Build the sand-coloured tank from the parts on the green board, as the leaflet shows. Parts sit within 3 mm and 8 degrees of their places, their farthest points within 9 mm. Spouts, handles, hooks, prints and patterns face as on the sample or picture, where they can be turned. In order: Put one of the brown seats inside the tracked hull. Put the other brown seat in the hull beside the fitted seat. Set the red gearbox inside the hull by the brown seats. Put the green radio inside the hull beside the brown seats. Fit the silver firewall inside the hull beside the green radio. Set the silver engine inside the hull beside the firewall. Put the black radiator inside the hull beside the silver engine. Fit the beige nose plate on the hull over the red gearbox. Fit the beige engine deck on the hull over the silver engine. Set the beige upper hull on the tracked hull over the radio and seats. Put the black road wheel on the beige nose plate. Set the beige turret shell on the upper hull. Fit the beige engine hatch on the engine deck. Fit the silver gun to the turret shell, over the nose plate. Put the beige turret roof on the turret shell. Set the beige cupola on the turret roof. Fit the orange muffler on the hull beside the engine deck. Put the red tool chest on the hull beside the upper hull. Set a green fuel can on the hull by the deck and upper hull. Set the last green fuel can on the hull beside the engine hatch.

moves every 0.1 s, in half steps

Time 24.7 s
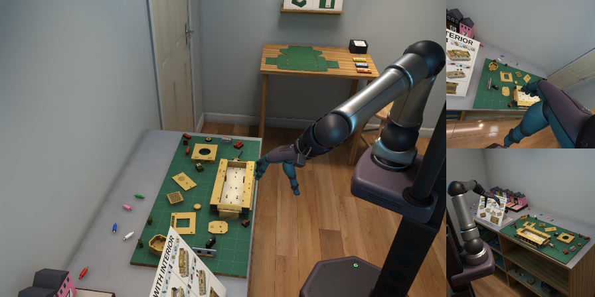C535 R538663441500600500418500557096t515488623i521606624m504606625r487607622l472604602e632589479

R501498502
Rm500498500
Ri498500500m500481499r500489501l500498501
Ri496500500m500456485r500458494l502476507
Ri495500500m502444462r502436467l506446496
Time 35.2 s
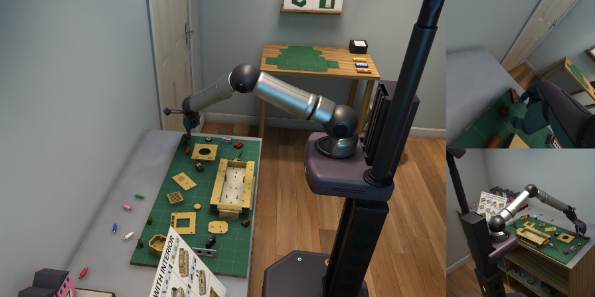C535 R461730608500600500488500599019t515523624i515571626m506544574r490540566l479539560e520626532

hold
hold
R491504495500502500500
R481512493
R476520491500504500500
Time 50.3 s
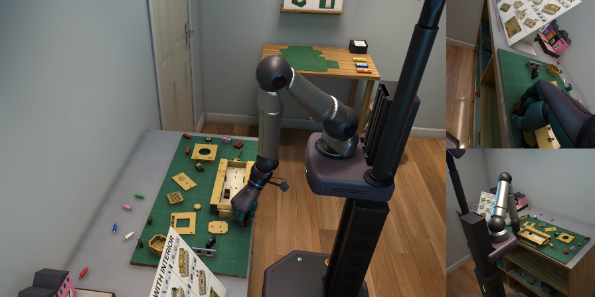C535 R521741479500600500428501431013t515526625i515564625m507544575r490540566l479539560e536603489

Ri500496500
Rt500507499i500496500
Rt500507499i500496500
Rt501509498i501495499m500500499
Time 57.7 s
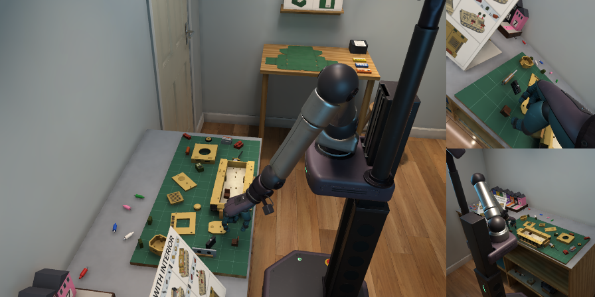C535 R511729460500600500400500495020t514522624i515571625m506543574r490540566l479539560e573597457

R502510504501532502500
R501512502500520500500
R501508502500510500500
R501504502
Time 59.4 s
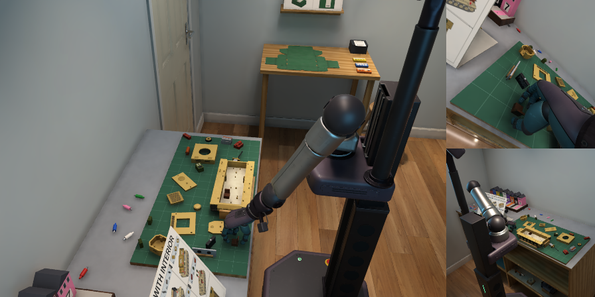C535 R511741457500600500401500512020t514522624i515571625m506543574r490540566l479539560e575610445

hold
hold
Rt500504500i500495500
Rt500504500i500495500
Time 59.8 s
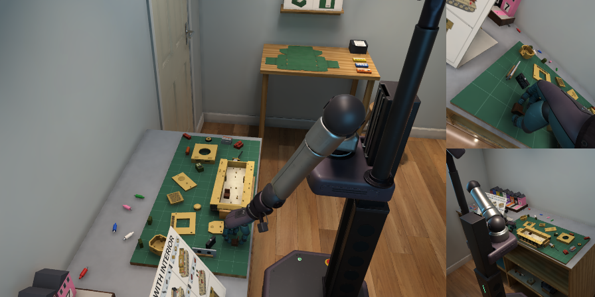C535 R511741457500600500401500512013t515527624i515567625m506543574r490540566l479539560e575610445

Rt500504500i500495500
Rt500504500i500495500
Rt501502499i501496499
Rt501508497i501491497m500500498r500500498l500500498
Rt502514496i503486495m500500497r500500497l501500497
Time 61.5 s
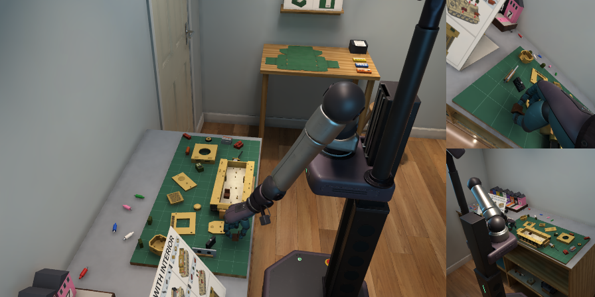C535 R511734458500600500400500504007t515530624i515562625m506544564r491541557l478541552e575604449

R503446525500456500500e449428597
R502452528498452501500e445436604
R502458532498450501500e443444609
R503464539498450501500
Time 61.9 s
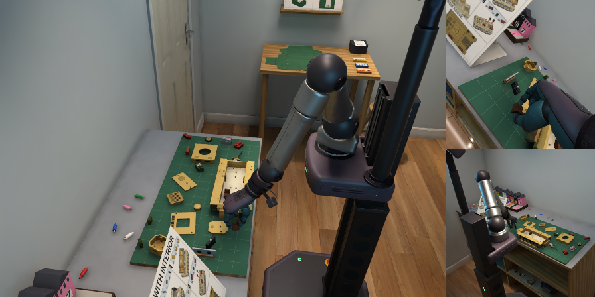C535 R511726463500600500403500477008t515530624i515562625m506545562r490542556l478542551e566593466

R505468544500450500500
R506474550500450500500
R506478555500450500500
R507482561499450498500
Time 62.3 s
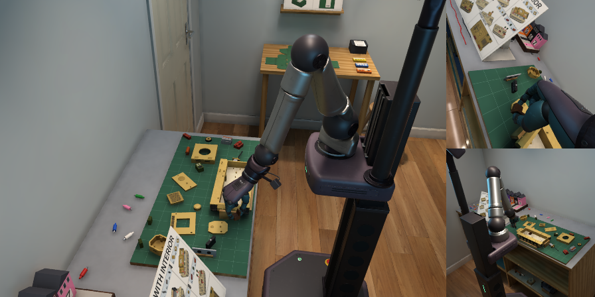C535 R512722471499600501413500450008t515530624i515562625m506545562r490542556l478542551e558586484

R508486567499450498500
R506490577498450501500
R508494587498452501500
R507498594500452500500
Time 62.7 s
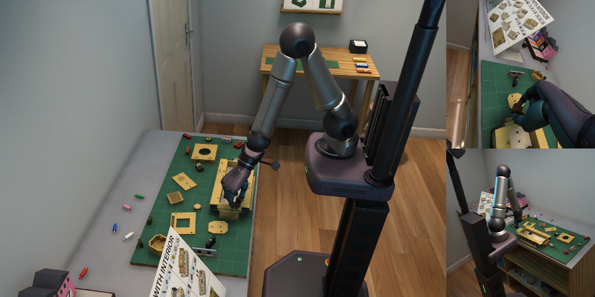C535 R512721483499600500430499429008t515530624i515562625m506545562r490542556l478542551e553585503

R510500599500452500500e480508574
R510504595499450498500
R514506589501450497500
R512508576501450497500
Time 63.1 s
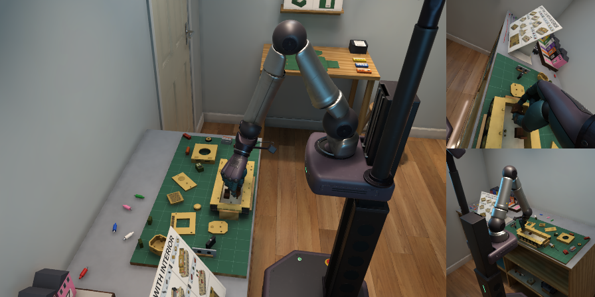C535 R513721498499600500453499412008t515530624i515562625m506545562r490542556l478542551e549586514

R510510564502450499500
R509514551500450500500
R506520539500452500500
R503530525500462500500
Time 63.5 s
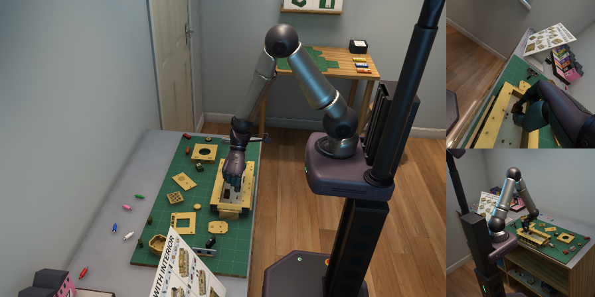C535 R514724507499600500479500402008t515530624i515562625m506545562r490542556l478542551e544590518

R502540514502476499500
R503538505
R503524501
hold
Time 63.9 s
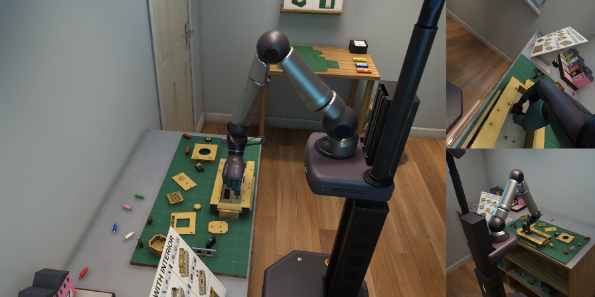C535 R514729508500600500486500401008t515530624i515562625m506545562r490542556l478542551e539595519

hold
hold
R503500501
R503504501
R503508501497500499500
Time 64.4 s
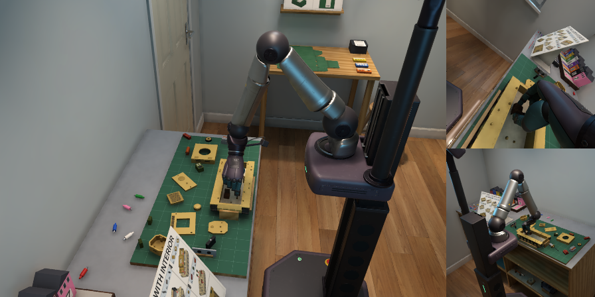C535 R514730508500600500486500401008t515530624i515562625m506545562r490542556l478542551e538595519

R502512504
R502512504
R501512502
R503514501
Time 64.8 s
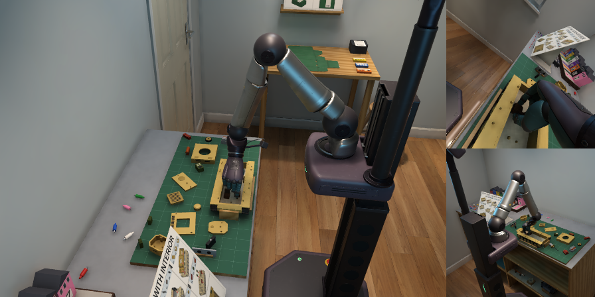C535 R514732508500600499486499401008t515530624i515562625m506545562r490542556l478542551e536597520

R503514501
R501514502
R501512502
R503512501
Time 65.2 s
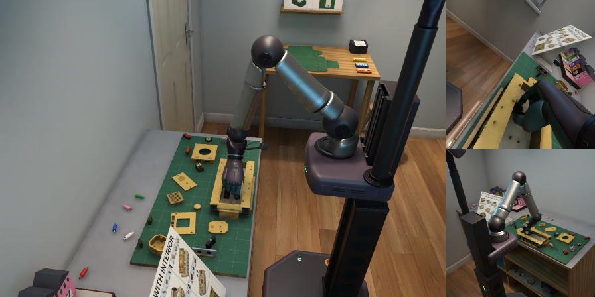C535 R514735508500600499486499401008t515530624i515562625m506545562r490542556l478542551e535599520

R503510501
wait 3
R503498501
hold
hold
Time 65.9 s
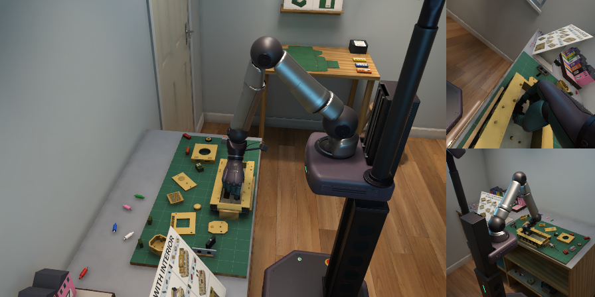C535 R514735508500600499486499401008t515530624i515562625m506545562r490543556l478542551e534600521

R503500501
Rt501513496i502488496r500501499
Rt501505499i501495499
Rt500499500i500501500r500499500
Rt500497500i500503500r500499501
Rt500497500i500503500
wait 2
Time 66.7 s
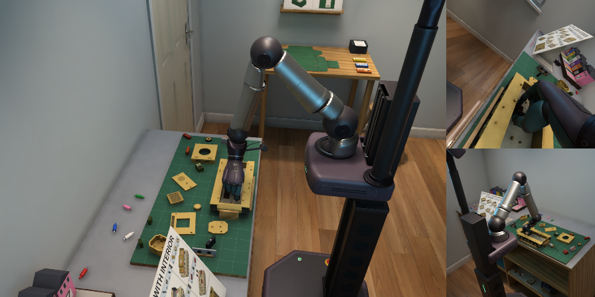C535 R514735508500600499486499401012t515528624i515565625m506545562r490542557l478542551e534600521

R503486501
R503468501
R503452501t500499500m500499503r500500502l500499502
R504446503t500496500i499504500m500499506r500498503l500499503
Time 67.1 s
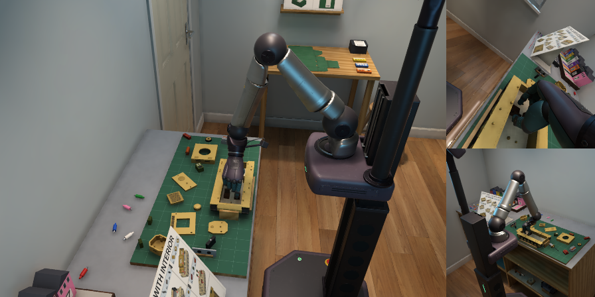C535 R514730508500600499486499401014t515526624i515566625m506544564r490541558l478541552e537597520

R503454516500498500500t500496500i499505500r500499506l501498506
R503466534500492500500m500500505r500499504l500499504
R504480564500486500500i500502500m500500502l500500503
R504490593500478500500m500500502r500500502l500500502
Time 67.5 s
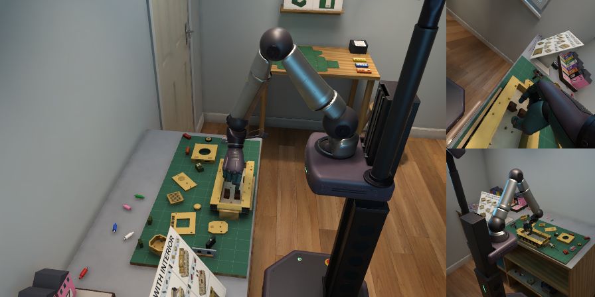C535 R514725514500600499491499400019t515523624i515571625m506543569r490540562l478540557e541593520

R506496615500468500500m500500502r500500502
R507498627500460500500r500500502
R507498632500456500500m500500502r500500502l501500501
R509500631502454499500m500500502r500500502
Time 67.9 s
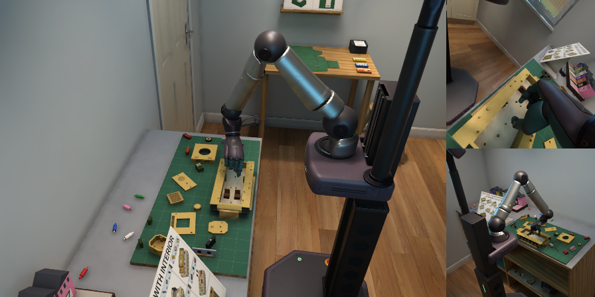C535 R515725535500600499513499401019t515523624i515571625m506543571r490540565l478540558e537597527

R509500631502452499500m500500502
R509500631502452499500m500500502l500499501
R507500632500452500500m500500502e481542553
R507500632500452500500
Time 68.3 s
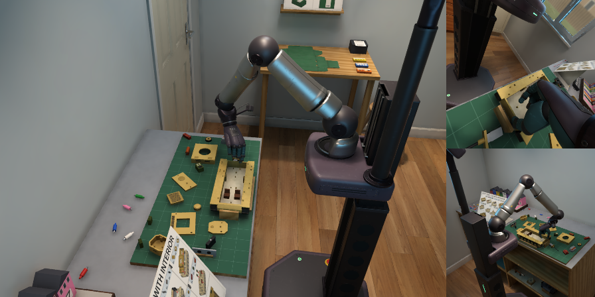C535 R516725556500600499540500408019t515523624i515571625m507543574r490540566l479539559e533604534

R507500632500454500500e474552539
R509500631502454499500e461564516
R507500632502458499500e452578505
R507502632503460501500e452586507
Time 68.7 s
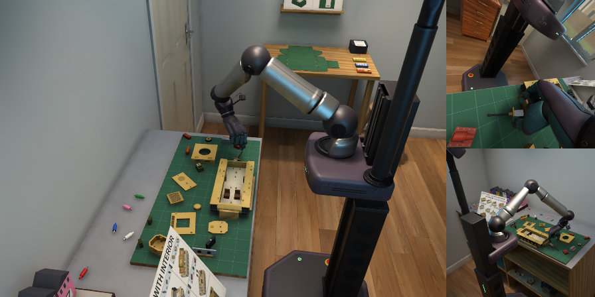C535 R517725578500600500562500421019t515523624i515571625m507543574r490540566l478539560e528614540

R507504627501462502500e462586518
R508508618501462502500e470582521
R506512592502464499500e475574517
R505518566502470499500e477566507
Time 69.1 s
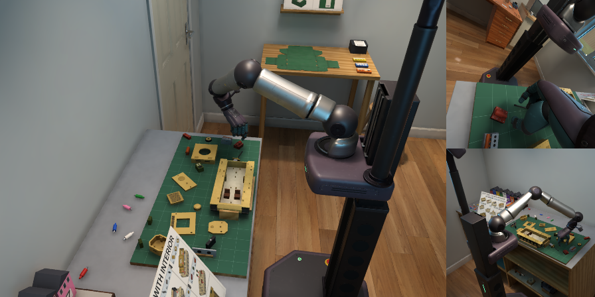C535 R518726597500600499577500436019t515523624i515571625m507543574r490540566l478539560e522628543

R502526537502480499500e481554502
R501534517
R503530505
R503518501501498502500
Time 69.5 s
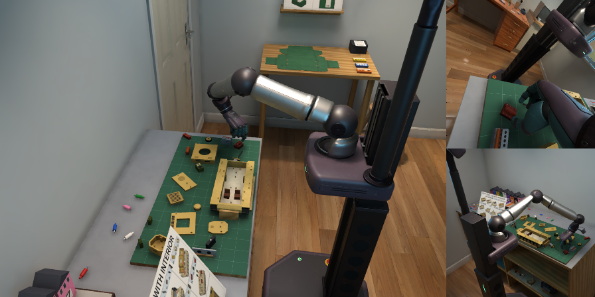C535 R518731601500600500581500441019t515523624i515571625m507543574r490540566l478539560e520635543

R502506499
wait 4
R501498497
hold
hold
hold
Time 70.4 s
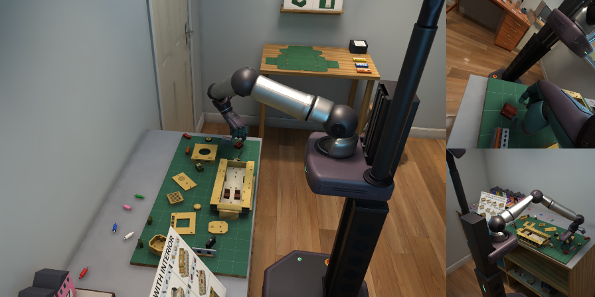C535 R518732600500600500581500442019t515523624i515571625m507543574r490540566l478539560e520635543

R510508506
R513518514
R513530514
R509538509
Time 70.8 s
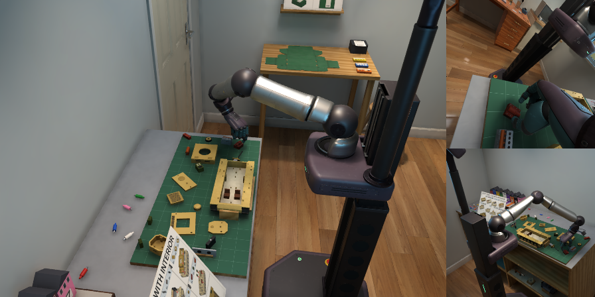C535 R519734602500600500581500442019t515523624i515571625m507543574r490540566l478539560e520637545

R506538504502498499500
R504532500
R503520501
R502510499500500500500
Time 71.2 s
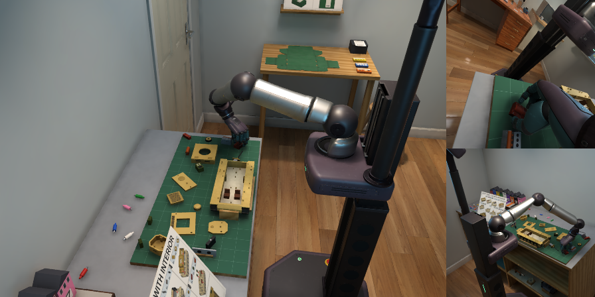C535 R520740602500600501582500442019t515523624i515571625m507543574r490540566l478539560e519641546

hold
Rt500504500i500495500
hold
Rt500504500
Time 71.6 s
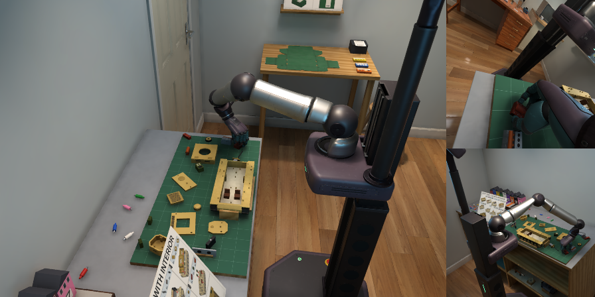C535 R519740603500600500582500442017t515524624i515569625m507543574r490540566l478539560e519641546

Rt500499500i500499500
Rt501505499i501494499m500500499r500500499
Rt501511497i502488497m500500497r500500497l501500497
Rt501516496i502484495
Rt501515496m500500497r500500497
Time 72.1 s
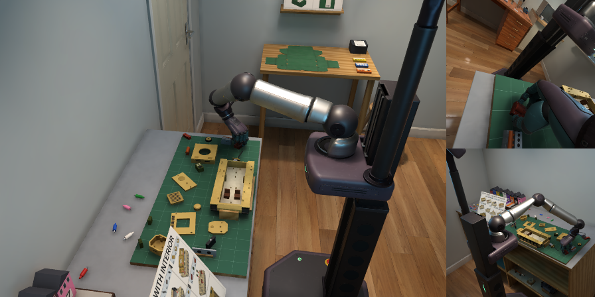C535 R519740603500600500582500442014t515526624i515566625m507543572r490540564l479539558e519641546

Rm500500497r500500497l501501497
Rt502516496i502486496m500500497
Rm500500497r500500497
Rm500500497r500500497l500500498
